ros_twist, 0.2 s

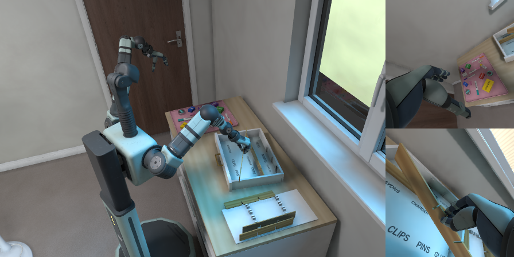R 578 -225 882, 4 4 -100, 77 -64 0, 0, tips 13 32 104, 17 45 106, 4 43 105, -10 40 103. L 464 328 1251, 0 0 -100, -100 0 0, 81, tips 13 10 103, 18 -89 104, 3 -89 105, -11 -90 102. Base. Camera -380 -1086 2025, 47 64 -60, 76 -64 -9

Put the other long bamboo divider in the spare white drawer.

right_twist: {linear: {x: 0.042, y: 0.144, z: 0.002}, angular: {x: 0.02, y: -0.05, z: 0.70}}
right_gripper: {position: 0.000}
right_thumb: {thumb_x: 0.000, thumb_y: 0.000, thumb_z: 0.000}
right_index: {index_x: 0.000, index_y: 0.000, index_z: 0.000}
right_middle: {middle_x: 0.000, middle_y: 0.000, middle_z: 0.000}
right_ring: {ring_x: 0.000, ring_y: 0.000, ring_z: 0.000}
left_twist: {linear: {x: 0.000, y: 0.000, z: 0.000}, angular: {x: 0.00, y: 0.00, z: 0.00}}
left_gripper: {position: 0.081}
left_thumb: {thumb_x: 0.000, thumb_y: 0.000, thumb_z: 0.000}
left_index: {index_x: 0.000, index_y: 0.000, index_z: 0.000}
left_middle: {middle_x: 0.000, middle_y: 0.000, middle_z: 0.000}
left_ring: {ring_x: 0.000, ring_y: 0.000, ring_z: 0.000}
cmd_vel: {linear: {x: 0.000, y: 0.000}, angular: {z: 0.00}}
